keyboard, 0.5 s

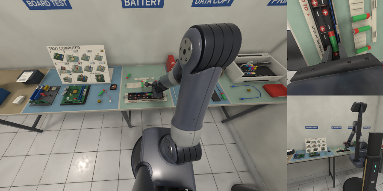R 68 643 420, -23 93 28, -9 -30 95, 24. Base. Head 5 58. Camera 1480, 0 85 53, 100 0 0

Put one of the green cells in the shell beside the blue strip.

> r10 w1 k8 x16
